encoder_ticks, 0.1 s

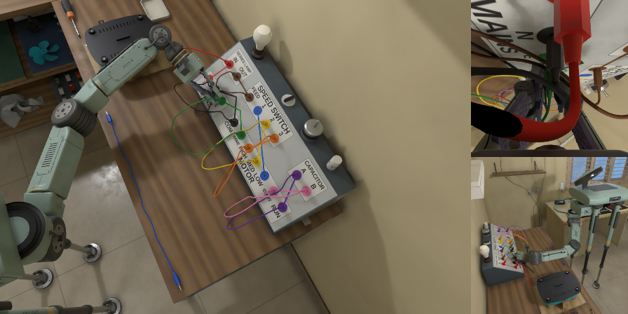R joints -65 82 64 57 -130 -86 -70, 832 229 102, 39 -81 -44, 81 8 58, 13. Torso joints 561. Base. Camera 531 -303 1008, 26 31 -91, 88 -46 10
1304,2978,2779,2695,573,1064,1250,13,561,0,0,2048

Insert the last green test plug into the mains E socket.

1291,2983,2788,2716,595,1085,1236,4,560,0,0,2048
